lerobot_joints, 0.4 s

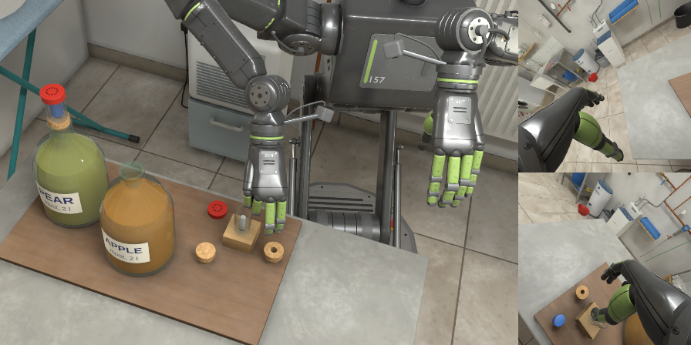R joints -21 125 20 127 -101 44 -119, 436 -276 141, 0 -1 -100, 100 7 0, 58, tips 15 10 124, 24 84 125, 6 84 125, -10 40 66, -21 39 60. L joints 119 9 -81 83 82 -97 73, 484 -38 327, 0 0 -100, -100 0 0, 96, tips 15 12 123, 21 -106 124, 4 -106 125, -13 -107 122, -28 -104 102. Torso joints 316. Camera 1135 -353 1033, -66 5 -75, -1 100 7
{"right_j1.pos": -21.4, "right_j2.pos": 124.8, "right_j3.pos": 20.4, "right_j4.pos": 127.2, "right_j5.pos": -100.9, "right_j6.pos": 44.1, "right_j7.pos": -118.7, "right_grip.pos": 61, "right_thumb_x.pos": 15.1, "right_thumb_y.pos": 10.3, "right_thumb_z.pos": 124.4, "right_index_x.pos": 23.6, "right_index_y.pos": 83.6, "right_index_z.pos": 125.4, "right_middle_x.pos": 6.1, "right_middle_y.pos": 83.8, "right_middle_z.pos": 125.2, "right_ring_x.pos": -9.7, "right_ring_y.pos": 40.0, "right_ring_z.pos": 66.3, "right_little_x.pos": -21.4, "right_little_y.pos": 39.0, "right_little_z.pos": 59.6, "left_j1.pos": 119.4, "left_j2.pos": 9.2, "left_j3.pos": -80.6, "left_j4.pos": 83.1, "left_j5.pos": 81.5, "left_j6.pos": -97.2, "left_j7.pos": 72.7, "left_grip.pos": 100, "left_thumb_x.pos": 15.1, "left_thumb_y.pos": 12.0, "left_thumb_z.pos": 123.1, "left_index_x.pos": 21.1, "left_index_y.pos": -105.7, "left_index_z.pos": 124.2, "left_middle_x.pos": 4.0, "left_middle_y.pos": -106.2, "left_middle_z.pos": 125.3, "left_ring_x.pos": -12.5, "left_ring_y.pos": -106.9, "left_ring_z.pos": 121.5, "left_little_x.pos": -28.1, "left_little_y.pos": -104.4, "left_little_z.pos": 102.2, "t1.pos": 316.5}

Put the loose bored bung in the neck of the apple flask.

{"right_j1.pos": -38.2, "right_j2.pos": 127.1, "right_j3.pos": 23.4, "right_j4.pos": 125.7, "right_j5.pos": -121.4, "right_j6.pos": 39.3, "right_j7.pos": -102.3, "right_grip.pos": 61, "right_thumb_x.pos": 15.3, "right_thumb_y.pos": 10.3, "right_thumb_z.pos": 124.4, "right_index_x.pos": 23.6, "right_index_y.pos": 84.1, "right_index_z.pos": 125.4, "right_middle_x.pos": 6.0, "right_middle_y.pos": 84.0, "right_middle_z.pos": 125.2, "right_ring_x.pos": -9.8, "right_ring_y.pos": 40.0, "right_ring_z.pos": 65.8, "right_little_x.pos": -21.0, "right_little_y.pos": 39.1, "right_little_z.pos": 59.7, "left_j1.pos": 119.5, "left_j2.pos": 9.2, "left_j3.pos": -80.6, "left_j4.pos": 83.2, "left_j5.pos": 81.6, "left_j6.pos": -97.2, "left_j7.pos": 72.8, "left_grip.pos": 100, "left_thumb_x.pos": 15.1, "left_thumb_y.pos": 12.0, "left_thumb_z.pos": 123.1, "left_index_x.pos": 21.1, "left_index_y.pos": -105.7, "left_index_z.pos": 124.2, "left_middle_x.pos": 4.0, "left_middle_y.pos": -106.2, "left_middle_z.pos": 125.3, "left_ring_x.pos": -12.5, "left_ring_y.pos": -106.9, "left_ring_z.pos": 121.5, "left_little_x.pos": -28.1, "left_little_y.pos": -104.4, "left_little_z.pos": 102.2, "t1.pos": 316.4}
